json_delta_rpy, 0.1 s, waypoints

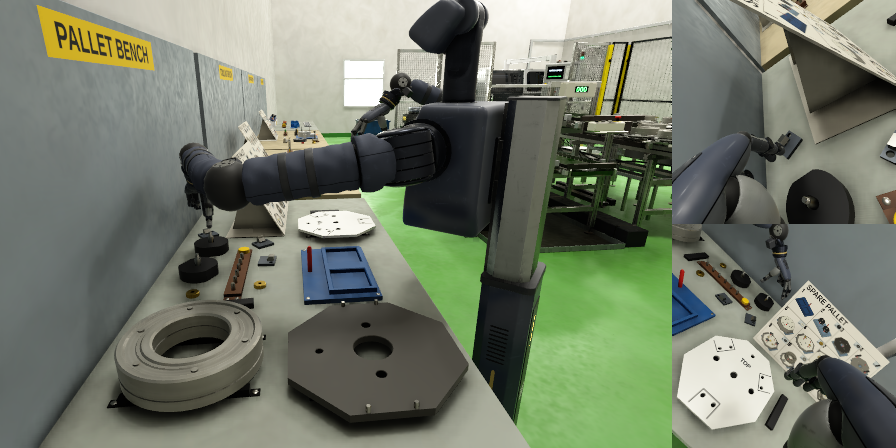R 440 -310 281, 0 0 -100, 64 77 0, 96, tips 15 -12 123, 21 106 124, 4 106 125, -13 107 122, -28 104 102. L 685 211 106, 0 0 -100, -79 61 0, 96, tips 15 12 123, 23 -106 124, 6 -106 125, -10 -40 66, -22 -39 60. Base. Camera -249 910 463, 54 -78 -32, -82 -57 0

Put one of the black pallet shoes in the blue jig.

{"right": {"rotation": {"roll": -0.2, "pitch": -0.3, "yaw": -0.1}, "thumb": {"thumb_x": -0.1, "thumb_y": 0.1, "thumb_z": 0.0}, "index": {"index_x": 0.0, "index_y": -0.1, "index_z": 0.0}, "middle": {"middle_x": 0.0, "middle_y": -0.1, "middle_z": 0.0}, "ring": {"ring_x": 0.0, "ring_y": -0.1, "ring_z": 0.0}, "little": {"little_x": 0.0, "little_y": -0.1, "little_z": 0.0}}, "left": {"position": {"x": 0.7, "y": 1.7, "z": -26.5}, "thumb": {"thumb_x": 0.0, "thumb_y": -0.3, "thumb_z": 0.1}, "ring": {"ring_x": 0.1, "ring_y": 0.1, "ring_z": 0.5}, "little": {"little_x": 0.2, "little_y": 0.6, "little_z": 0.7}}, "base": {"forward": -0.1, "left": 0.0, "turn_left": 0.0}}
